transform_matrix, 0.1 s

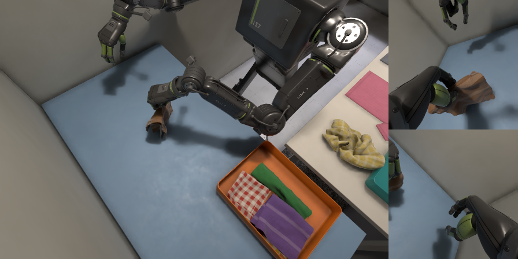R 540 -334 216, 15 4 -99, 96 24 15, 29, tips 15 25 124, 24 69 126, 6 69 125, -10 40 66, -22 39 60. L 516 -94 152, 5 -6 -100, -66 75 -7, 0, tips 16 -42 121, 23 -57 125, 5 -56 125, -11 -42 56, -22 -42 51. Base. Camera 745 315 830, -34 -32 -88, -76 65 5
right matrix: -0.248 0.957 0.147 0.540 0.969 0.245 0.038 -0.334 0.000 0.152 -0.988 0.216; gripper: 0.029; thumb: 0.015 0.025 0.124; index: 0.024 0.069 0.126; middle: 0.006 0.069 0.125; ring: -0.010 0.040 0.066; little: -0.022 0.039 0.060
left matrix: -0.753 -0.656 0.049 0.516 -0.658 0.751 -0.056 -0.094 0.000 -0.074 -0.997 0.152; gripper: 0.000; thumb: 0.016 -0.042 0.121; index: 0.023 -0.057 0.125; middle: 0.005 -0.056 0.125; ring: -0.011 -0.042 0.056; little: -0.022 -0.042 0.051
base: 0.000 0.000 0.000

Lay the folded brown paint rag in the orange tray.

right little: -0.021 0.039 0.060
left matrix: -0.741 -0.670 0.049 0.518 -0.671 0.739 -0.059 -0.088 0.004 -0.077 -0.997 0.172; thumb: 0.018 -0.058 0.114; index: 0.021 -0.046 0.120; middle: 0.005 -0.046 0.120; ring: -0.011 -0.043 0.056; little: -0.022 -0.041 0.051
